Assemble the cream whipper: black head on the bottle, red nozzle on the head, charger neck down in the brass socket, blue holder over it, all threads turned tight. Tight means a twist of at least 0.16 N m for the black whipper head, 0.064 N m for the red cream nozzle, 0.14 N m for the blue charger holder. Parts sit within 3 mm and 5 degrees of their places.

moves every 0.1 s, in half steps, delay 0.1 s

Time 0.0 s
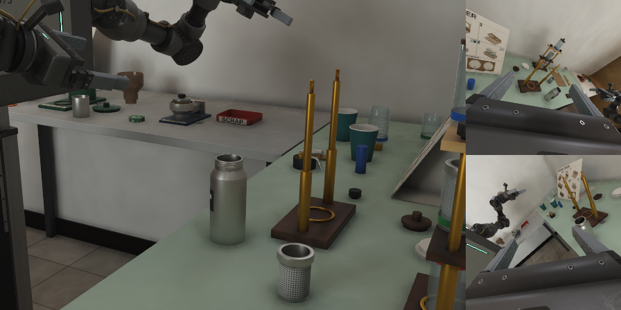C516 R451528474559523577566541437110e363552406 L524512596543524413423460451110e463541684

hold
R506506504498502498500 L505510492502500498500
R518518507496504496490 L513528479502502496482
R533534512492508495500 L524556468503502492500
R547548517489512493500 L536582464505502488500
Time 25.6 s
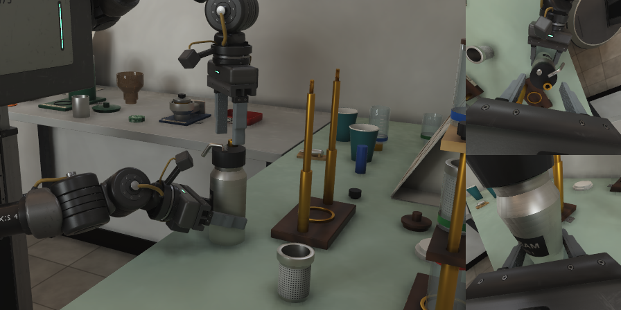C516 R504600494585534539542500409065e385593454 L500562492500600500445500583069e484472551

L502502500500390500500
L500500502500390500500
L500500500500388500500
L500500500500390500500e508516499
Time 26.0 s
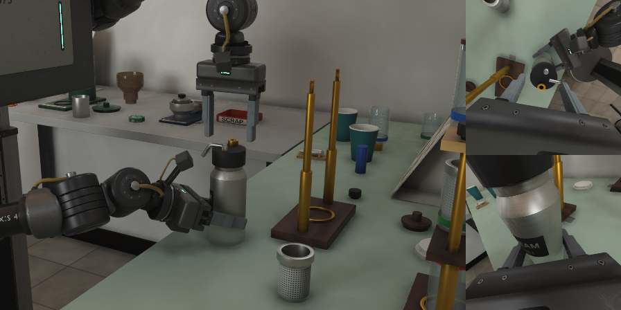C516 R504600494585534539542500409065e385593454 L500562492500600500402500518069e488477552

L500500500500390500500e504508500
L500500500500392500500e500500500
L500500500500390500500e500500500
L500500500500390500500e500500500
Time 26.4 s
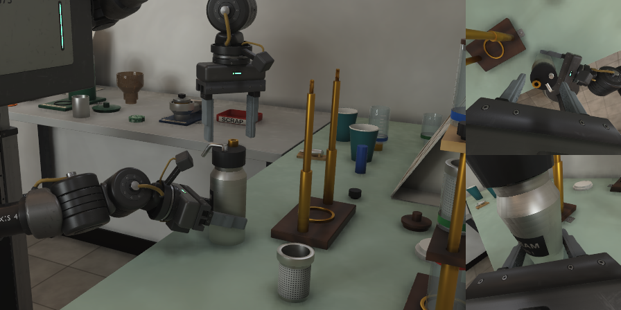C516 R504600494585534539542500409065e385593454 L500562492500600500418500443069e488478552

L500500500500388500500e500500500
L500500500500388500500e498498500
L498500500500388500500e500502500
L498500500500388502500e500500500
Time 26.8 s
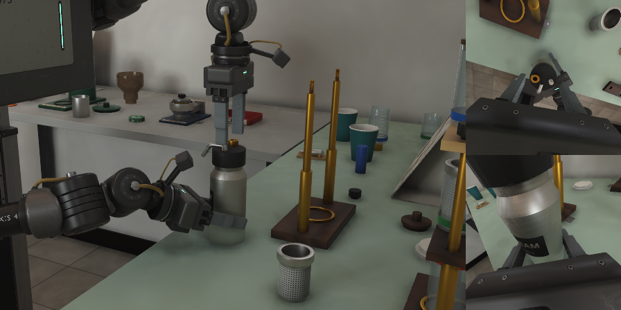C516 R504600494585534539542500409065e385593454 L500562492500600500485500401069e488478552

L500500502500390502500e498496500
L502498502500390500500e500498500
L500498500500390500500e500500500
L500500500500388500500e500500500
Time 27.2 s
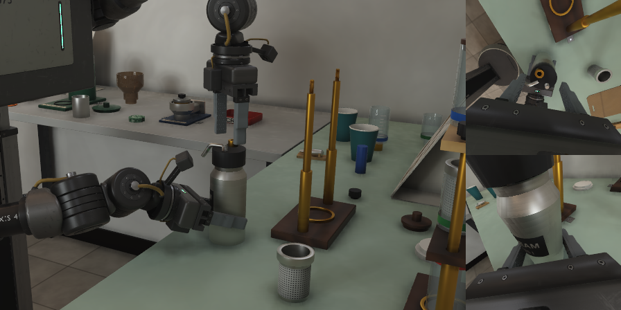C516 R504600494585534539542500409065e385593454 L500562492500600500561500421069e488478552

L500500500500390500500e500502500
L500500500500390500500e500502500
L500500500500390500500e500500500
L500500500500390500500e500500500
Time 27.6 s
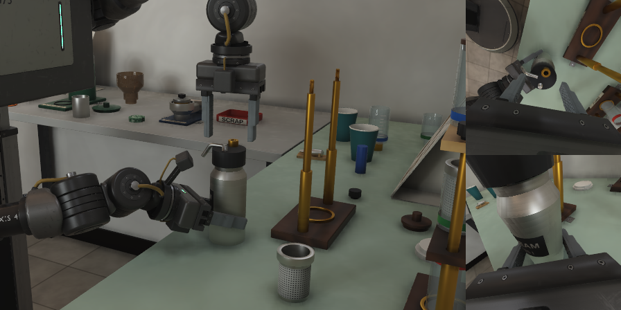C516 R504600494585534539542500409065e385593454 L500562492500600500599500488069e488478552

L500500500500388500500e500500500
L500500500500390502500e498498498
L500504500500394502500
L498526500500418500500
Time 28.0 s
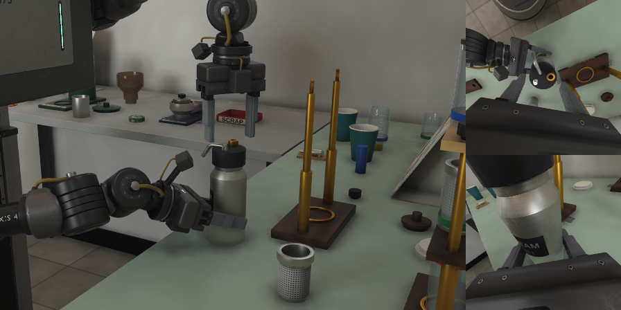C516 R504600494585534539542500409065e385593454 L500563492500600500573500568069e488479551

L500550502500446500500e516540499
L500544502500474500500e510528499
L500524500500492500460
L498508498500500500460
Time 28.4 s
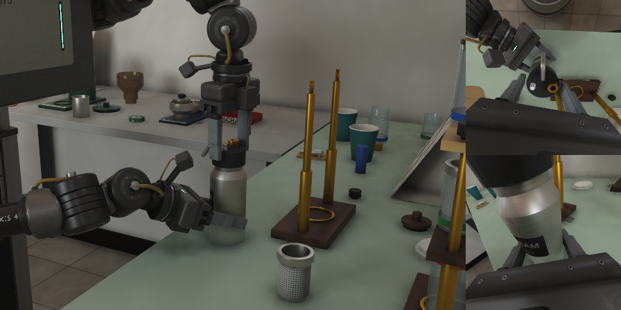C516 R504600494585534539542500409065e385593454 L500570492500600500560500580069e490485551

L498504500500502500460
L500500500500502500460
L500500500500500500490
L500500500500500500490
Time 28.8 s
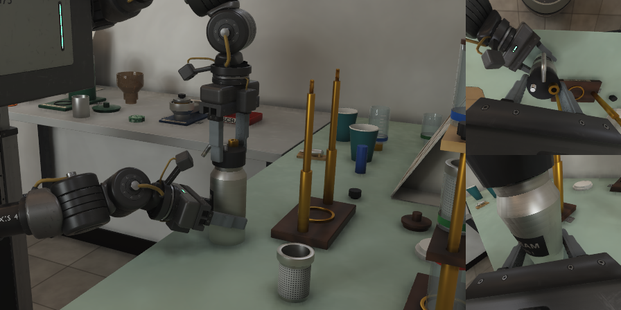C516 R504600494585534539542500409065e385593454 L500571492500600500561500579058e490485551

L500500500498508500490
L500500500498546500500
L500500500500590500500
L500500500500612500500e486472495
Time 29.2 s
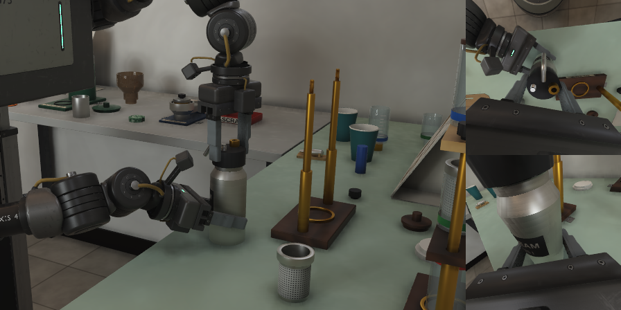C516 R504600494585534539542500409065e385593454 L500571492500600500588500547058e490483551

L500500500500616500500
L500500500498614500500
L500500500500616500500
L500500500500616500500
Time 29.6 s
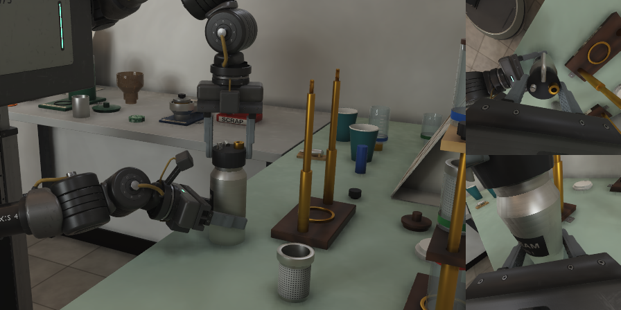C516 R504600494585534539542500409065e385593454 L500571492500600500597500476058e487478550

L500500500500614500500e494490500
L502500500500616500500e498496502
L502500500500616500500e500498502
L502500500500616500500e502502502
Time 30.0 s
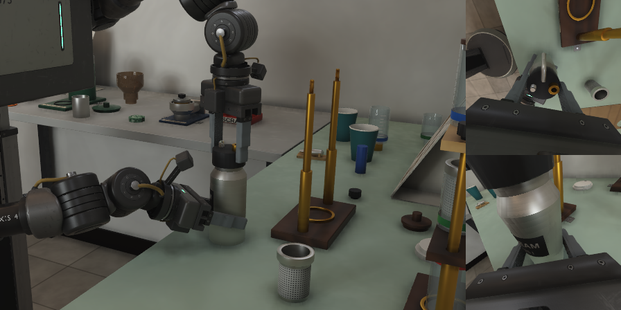C516 R504600494585534539542500409065e385593454 L500571492500600500548500412058e486476550

L500500500498616498500e502500502
L500500500498616500500e504502504
L502500500500616500500e500500502
L502500500500616500500e500500500
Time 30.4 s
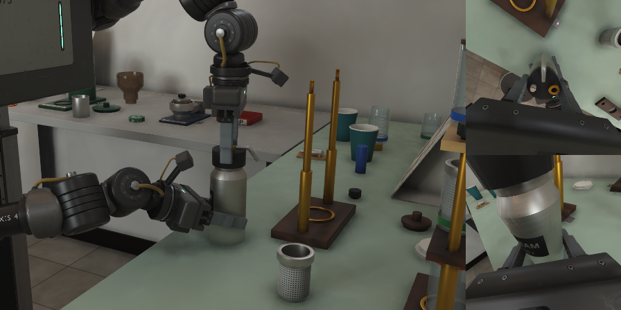C516 R504600494585534539542500409065e385593454 L500571492500600500457500410058e486477550

L500500500498616500500e502500502
L500500500498616500500e502500502
L500500500500616500500e498498500
L500500500500616500500e500500500
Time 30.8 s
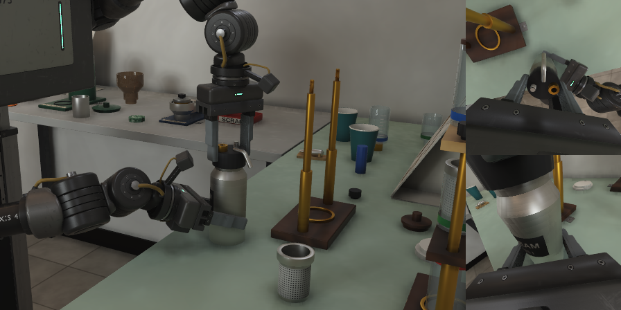C516 R504600494585534539542500409065e385593454 L500571492500600500407500462058e486477550

L500500500498614500500e502500502
L500500500498616500500e502500502
L500500500500618500500e500500500
L500500500500616500500e502502500
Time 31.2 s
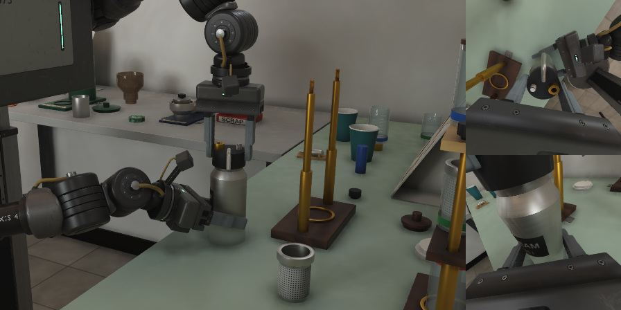C516 R504600494585534539542500409065e385593454 L500571492500600500415500552058e486477550

L500500500500616500500e502502502
L500500500500616500500e502502502
L500500500500610500510
L500500500500570500500
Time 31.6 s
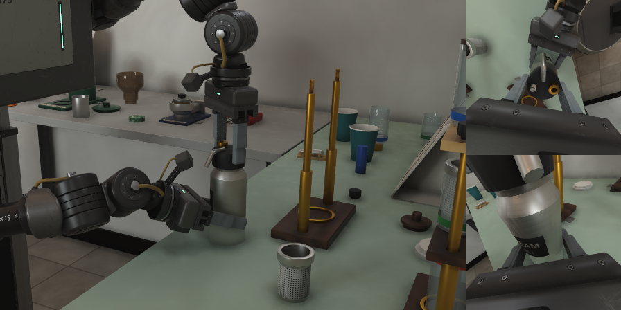C516 R504600494585534539542500409065e385593454 L500571492500600500476500597062e486476550

L500500500500528500500
hold
hold
hold
L498468500500490500500
